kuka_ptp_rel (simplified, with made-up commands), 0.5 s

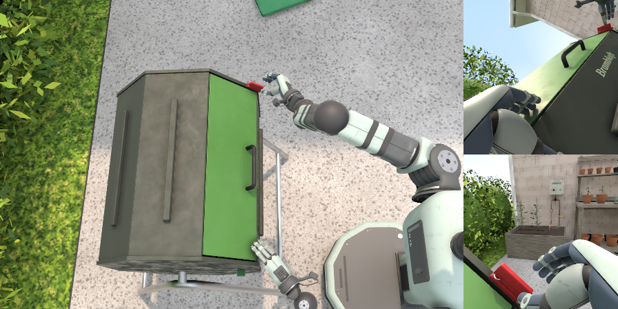R joints 113 19 -25 96 26 41 103, 510 -601 933, 78 -24 -58, -17 -97 17, 33, tips 13 17 104, 18 62 105, 4 62 105, -11 63 103. L joints 77 22 38 92 -60 20 -110, 521 -33 872, 57 -54 -62, -35 52 -78, 81, tips 13 10 103, 18 -90 104, 3 -90 105, -10 -91 102. Torso joints 744. Camera 477 143 2286, 10 -34 -94, -99 -2 -10

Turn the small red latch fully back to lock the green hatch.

R: PTP_REL {A1 -3.90, A2 0.44, A3 2.70, A4 -5.56, A5 1.40, A6 -2.29, A7 0.09}
R: GRIP(19.0)
R: SET_thumb({thumb_x 0.1, thumb_y 3.7, thumb_z 0.1})
R: SET_index({index_x 0.0, index_y -7.6, index_z 0.0})
R: SET_middle({middle_x 0.1, middle_y -7.6, middle_z 0.0})
R: SET_ring({ring_x 0.0, ring_y -10.3, ring_z 0.1})
L: SET_ring({ring_x -0.1, ring_y 0.9, ring_z 0.7})
